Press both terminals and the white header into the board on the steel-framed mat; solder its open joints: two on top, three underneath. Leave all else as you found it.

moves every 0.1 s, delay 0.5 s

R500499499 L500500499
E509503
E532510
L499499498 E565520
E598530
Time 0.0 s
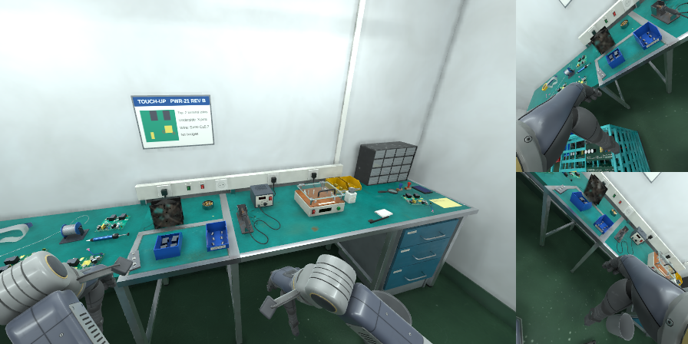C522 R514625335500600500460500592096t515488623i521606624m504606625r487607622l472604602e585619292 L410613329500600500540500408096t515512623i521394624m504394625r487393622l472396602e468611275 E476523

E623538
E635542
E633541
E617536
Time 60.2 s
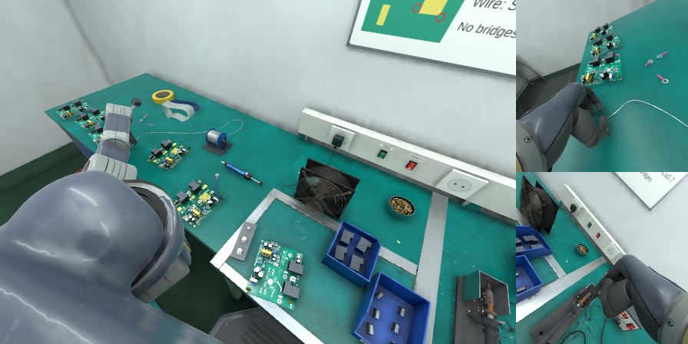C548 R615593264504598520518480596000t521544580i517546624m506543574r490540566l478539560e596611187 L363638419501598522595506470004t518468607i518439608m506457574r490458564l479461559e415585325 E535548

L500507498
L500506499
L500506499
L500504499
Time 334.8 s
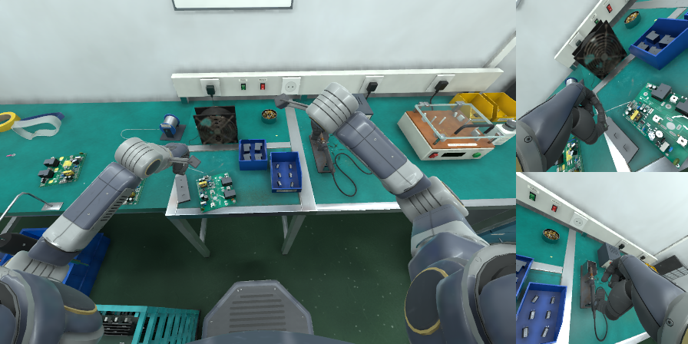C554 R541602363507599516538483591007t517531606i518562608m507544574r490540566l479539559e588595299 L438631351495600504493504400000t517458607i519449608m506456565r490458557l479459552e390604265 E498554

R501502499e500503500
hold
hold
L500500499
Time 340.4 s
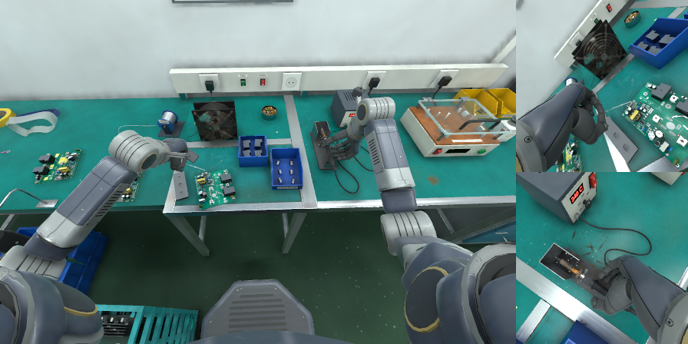C554 R564636378440577522580557519040t515519624i521574625m504574625r488575622l472577609e581611289 L438627351495600504493504400000t517458607i519449608m506456565r490458557l479459552e389602267 E498554

Rt500505500i500495500m500495500r500494500l500495500
Rt500504500i500495500m500495500r500494500l500495500
Rt500504500i500495500m500495500r500494500l500495500
Rt500505500i500501500m500494500r500494500l501495500
Rt500505500m500494500r500494500l501495500
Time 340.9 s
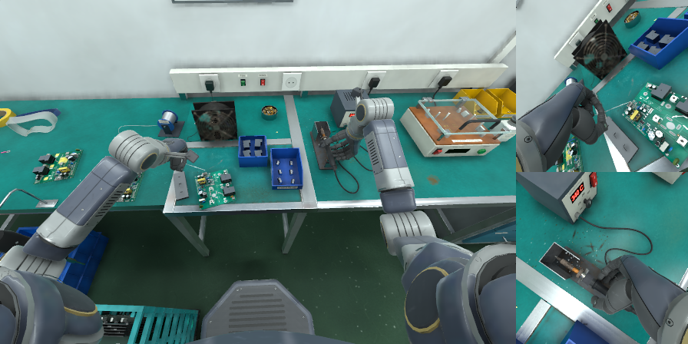C554 R564636378440577522580557519032t515523624i521570625m504570625r488571622l472572609e581611289 L438627351495600504493504400000t517458607i519449608m506456565r490458557l479459552e389602267 E498554

Rt499505500m500494500r500494500l500495500
Rt499505500m500499500r500494500l500495500
Rt500510497i500493499m500497498r500499500l500498500
Rt503530487i500483495m500491495r500499499
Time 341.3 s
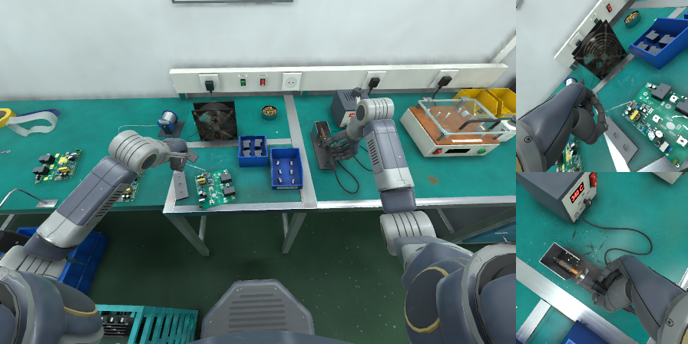C554 R564636378440577522580557519023t515527625i521566626m504564626r488564622l472567609e581611289 L438627351495600504493504400000t517458607i519449608m506456565r490458557l479459552e389602267 E498554

Rt506544473i499474490m501485492r500500499
Rt507546470i499473488m501483491r501495498
Ri499471487m501480490r501490496l500498500
Rt505543472i501473489r501489495
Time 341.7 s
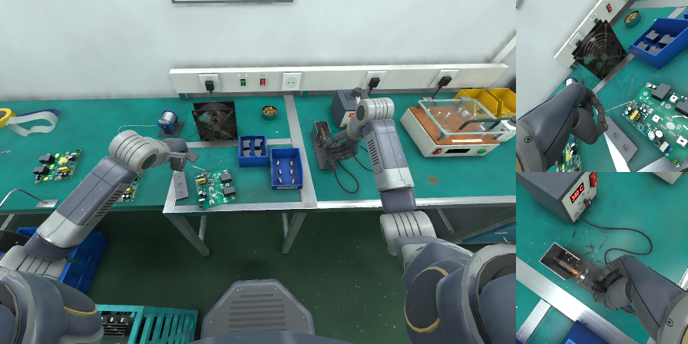C554 R564636378440577522580557519017t515532625i521568626m504560626r488557622l472560609e581611289 L438627351495600504493504400000t517458607i519449608m506456565r490458557l479459552e389602267 E498554

hold
Rt502544471i498475489r501491496
hold
hold
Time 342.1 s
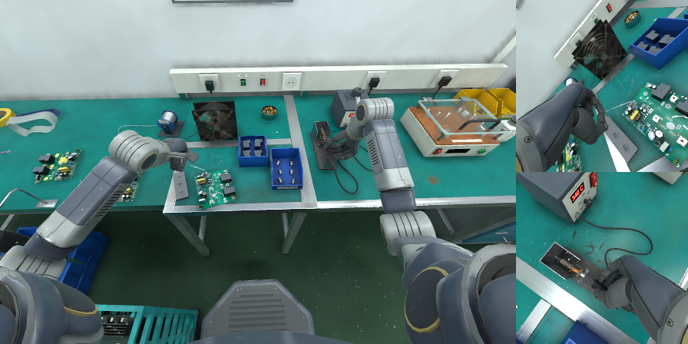C554 R564636378440577522580557519010t517537623i519564625m505562626r487559622l472560609e581611289 L438627351495600504493504400000t517458607i519449608m506456565r490458557l479459552e389602267 E498554

hold
hold
Rt501545470m495479489r501492497
hold
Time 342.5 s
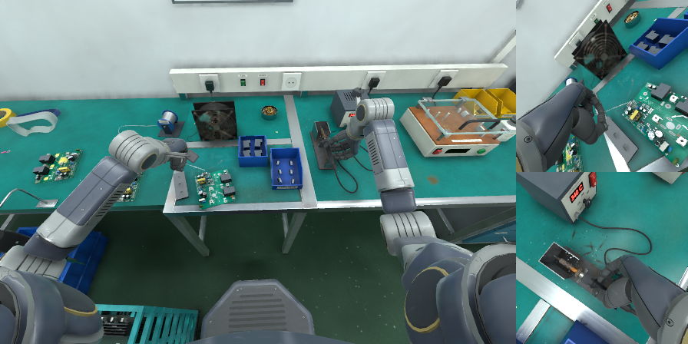C554 R564636378440577522580557518010t520536624i523562625m510560626r488557621l472558609e581611289 L438627351495600504493504400000t517458607i519449608m506456565r490458557l479459552e389602267 E498554

hold
R500493499 L500498497500502502500
R500487499 L501497495500504503500
R500483499t500545471 L501497494499505504500
R500482499 L500497494499505504500
